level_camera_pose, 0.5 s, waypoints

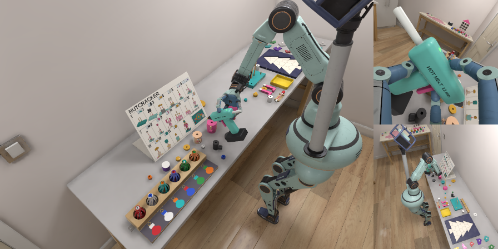R 124 740 805, -42 17 -89, -89 12 44, 58, tips 0 -38 146, 31 16 146, -33 19 146. Base. Camera 970, -4 70 71, 100 6 0
R531685451458517411411512544058t500500500i500500500m500500500 B500500500

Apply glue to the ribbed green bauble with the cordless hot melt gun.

R556690478450519416415471544043t500505499i498498499m504494498
